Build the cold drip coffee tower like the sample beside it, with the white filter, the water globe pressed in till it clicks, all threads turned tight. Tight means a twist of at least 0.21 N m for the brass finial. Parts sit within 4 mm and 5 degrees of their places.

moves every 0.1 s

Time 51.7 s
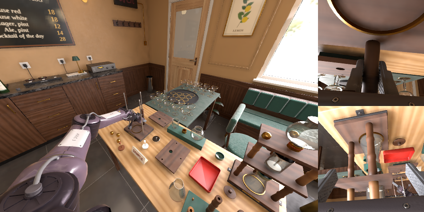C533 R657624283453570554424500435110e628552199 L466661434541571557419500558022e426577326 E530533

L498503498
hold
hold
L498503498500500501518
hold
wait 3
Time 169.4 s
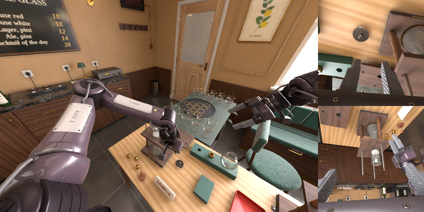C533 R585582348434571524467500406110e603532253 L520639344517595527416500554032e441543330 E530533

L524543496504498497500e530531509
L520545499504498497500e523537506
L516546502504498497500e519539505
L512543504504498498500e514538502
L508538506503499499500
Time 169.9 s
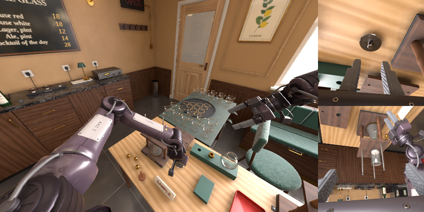C533 R585582348434571524467500406110e603532252 L532666345520592535413500550032e454562333 E530533

L505531506502499499500
L503524506502499499500
L503516505
L502510503
hold
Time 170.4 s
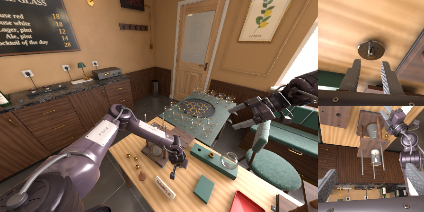C533 R585582348434571524467500406110e603532252 L534676347520591537413500549032e458570333 E530533

L499500500
hold
hold
L500499499
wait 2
L499500500
hold
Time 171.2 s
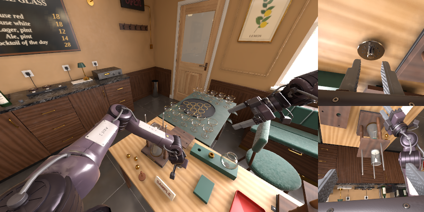C533 R585582348433571524467500406110e603532253 L534677348520591537413500549032e458570333 E530533

hold
hold
L501504501
L503509503500500499500
L504515506e510507498
L504519508
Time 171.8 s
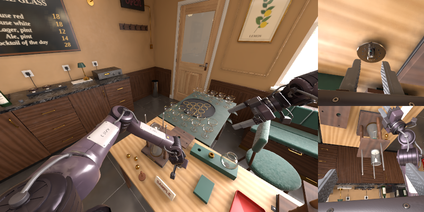C533 R585582348434571524467500406110e603532253 L535681350521591537413500549032e460572332 E530533

L505518507
L503514505
L502510503e502513497
L501507502e499513497
hold
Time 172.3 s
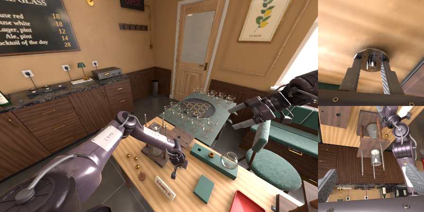C533 R585582348434571524467500406110e603532252 L537689353521591537413500549032e462578331 E530533

L499500500
hold
L500499499500500500468
hold
hold
hold
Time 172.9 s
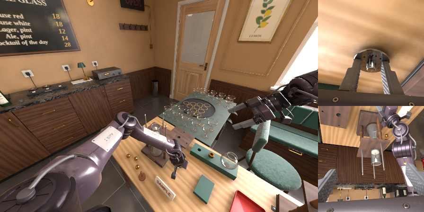C533 R585582348433571524467500406110e603532252 L537689353521591537413500549029e462579331 E530533

hold
hold
hold
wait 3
L499493500
L499485500
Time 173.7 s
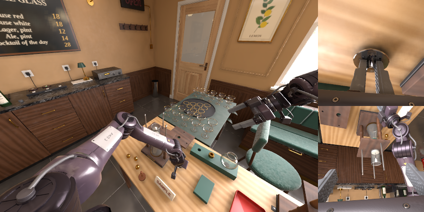C533 R585582348433571524467500406110e603532252 L537689353521591537413500549013e461578331 E530533

L501475501
L503466502500499500500
L505456506500497500500e499480504
L505451509500496500500e502478503
L505448512500495500500e501476503
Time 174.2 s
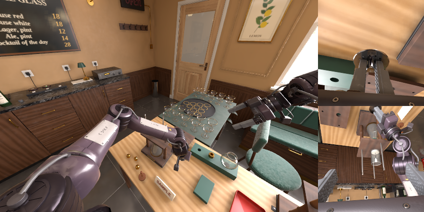C533 R585582348433571524467500406110e603532252 L539668356520591537411501546013e459568333 E530533

L504448514500495500500e502476502
L503448514500495501500
L501449515500495501500
L499448517500494500500
L495450517500494500500e500478499
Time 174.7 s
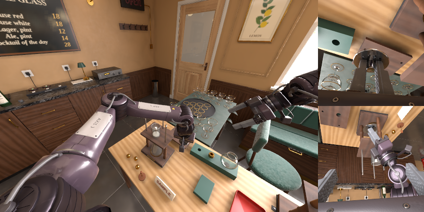C533 R585581348433571524467500406110e603532252 L540639365516591539407501536013e458556333 E530533

L490451517501494500500e496476498
L483452518501494500500
L474457516500495500500
L465463514500495500500e476477495
L456471510500495500500e471476493
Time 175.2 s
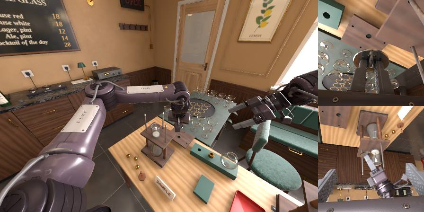C533 R585582348433571524467500406110e603532252 L528615374512591541404500526013e448543331 E530533

L452476506500495500500e466479490
L450485502500495500500e464484488
L452491499500496501500e464493488
L458497497500497501500e468502490
L466503497500497500500
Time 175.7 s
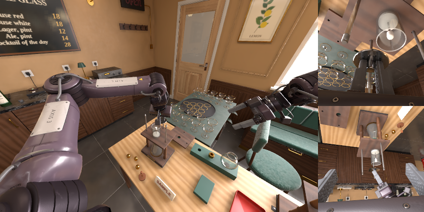C533 R585582348434571524467500406110e604532253 L503607375508591542402500519013e427537325 E530533

L477510498500498500500
L486515498
L494514498
L499510498
L500505498
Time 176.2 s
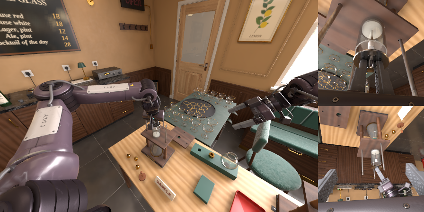C533 R585582348434571524467500406110e604532252 L495614375507591541401500517013e421542323 E530533

hold
hold
hold
hold
L501501498
L502503498
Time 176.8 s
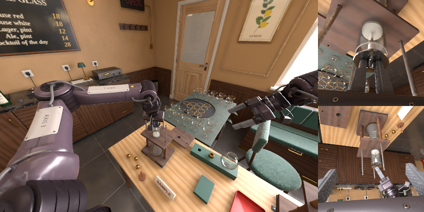C533 R585582348434571524467500406110e604532253 L495615375508591542401500517013e421542323 E530533

L501505498
L500506499
L500506499
L500505498
L500502498
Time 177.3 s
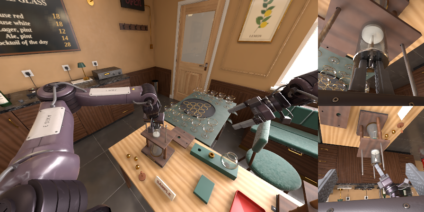C533 R585582348434571524467500406110e603532252 L495619375507591542401500517013e421543323 E530533

hold
hold
L500500499500500500515
hold
hold
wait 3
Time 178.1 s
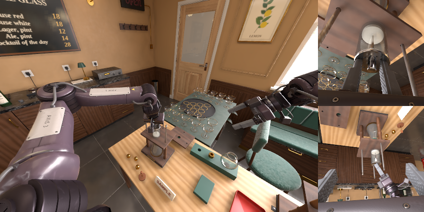C533 R585582348434571524467500406110e603532253 L495619375508591542401500517028e421543323 E530533

R500500497 L500499498
R500503493500498500500 L499494496
R500507487500496500500 L499489494
R500513480500494500500 L499482492500501500500
R501519472500492500460 L498476491500504501500
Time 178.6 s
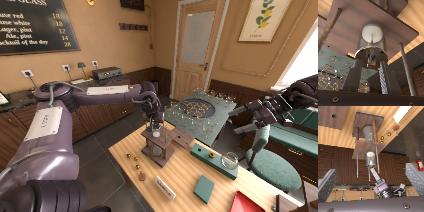C533 R585585343432571520472500404110e606532250 L495615373508591542402501517028e420542322 E530533

R501525464500489500460 L498473494499512501500e493493494
R501529458500487499460 L497472499498520501500e487495491
R501531456500486499500 L494470505498527501500e487494490
R501531456500486499460 L493468508497532501500e490492491
R502532457499486499460 L493469509497534502500e497491495
